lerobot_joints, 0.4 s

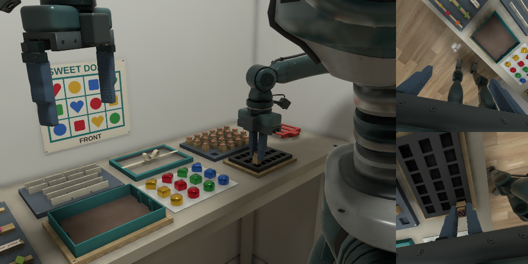R joints -30 58 -8 129 42 -80 -24, 227 -326 52, 0 0 -100, -87 49 0, 17. L joints 88 47 -83 120 -89 95 -107, 384 162 296, 0 0 -100, 0 -100 0, 110. Torso joints 508. Base. Camera 91 515 398, 32 -89 -32, -94 -34 -1
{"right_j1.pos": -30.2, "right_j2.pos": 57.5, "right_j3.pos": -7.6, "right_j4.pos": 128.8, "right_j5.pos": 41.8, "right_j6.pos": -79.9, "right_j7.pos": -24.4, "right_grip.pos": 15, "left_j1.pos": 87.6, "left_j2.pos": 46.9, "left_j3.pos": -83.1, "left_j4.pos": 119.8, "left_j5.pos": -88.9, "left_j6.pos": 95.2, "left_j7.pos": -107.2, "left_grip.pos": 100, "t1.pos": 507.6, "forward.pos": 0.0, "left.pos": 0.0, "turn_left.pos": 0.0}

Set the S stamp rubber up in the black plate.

{"right_j1.pos": -30.6, "right_j2.pos": 57.3, "right_j3.pos": -7.8, "right_j4.pos": 128.3, "right_j5.pos": 41.4, "right_j6.pos": -79.2, "right_j7.pos": -24.7, "right_grip.pos": 0, "left_j1.pos": 87.6, "left_j2.pos": 46.9, "left_j3.pos": -83.1, "left_j4.pos": 119.8, "left_j5.pos": -88.9, "left_j6.pos": 95.2, "left_j7.pos": -107.2, "left_grip.pos": 100, "t1.pos": 507.6, "forward.pos": -0.1, "left.pos": 0.0, "turn_left.pos": 0.0}
